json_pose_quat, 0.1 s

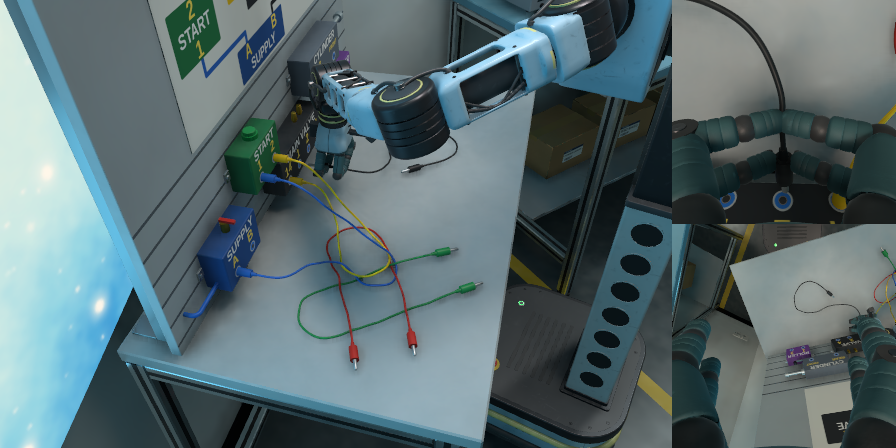R 279 -58 610, 0 0 -100, 0 100 0, 112, tips 19 -66 131, 19 66 131, -19 66 131, -19 -66 131. L 478 294 53, 5 1 -100, -27 96 -1, 0, tips 18 4 105, 19 -6 106, -19 -12 107, -19 11 106. Base. Camera -96 1108 835, 43 -59 -68, -85 -53 -7
{"right": {"position": [0.279, -0.058, 0.610], "rotation": [0.001, 0.000, -1.000, 0.001], "gripper": 0.112, "thumb": [0.019, -0.066, 0.131], "index": [0.019, 0.066, 0.131], "middle": [-0.019, 0.066, 0.131], "ring": [-0.019, -0.066, 0.131]}, "left": {"position": [0.478, 0.294, 0.053], "rotation": [0.023, -0.135, 0.991, 0.000], "gripper": 0.000, "thumb": [0.018, 0.004, 0.105], "index": [0.019, -0.006, 0.106], "middle": [-0.019, -0.012, 0.107], "ring": [-0.019, 0.011, 0.106]}, "base": [0.000, 0.000, 0.000]}

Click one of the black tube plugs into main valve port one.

{"right": {"position": [0.280, -0.059, 0.610]}, "left": {"position": [0.482, 0.295, 0.051], "rotation": [0.024, -0.125, 0.992, 0.003], "thumb": [0.019, -0.010, 0.092], "index": [0.019, 0.014, 0.083], "middle": [-0.019, 0.011, 0.083], "ring": [-0.019, -0.011, 0.083]}}
